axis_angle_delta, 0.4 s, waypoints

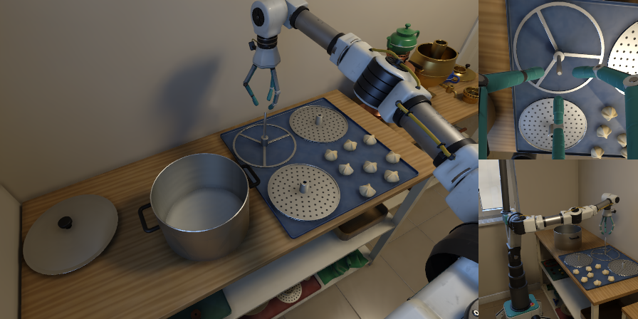R 754 -219 207, 0 0 -100, -49 -87 0, 44, tips 0 -28 200, 24 14 200, -24 14 200. Base. Camera 71 262 799, 61 -33 -72, -51 -86 -4

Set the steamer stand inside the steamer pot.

position: 0.0 -0.1 -15.6; rotation: -0.51 -0.58 -0.64 0.1; gripper: 4.4; thumb: 0.0 0.0 0.0; index: 0.0 0.0 0.0; middle: 0.0 0.0 0.0
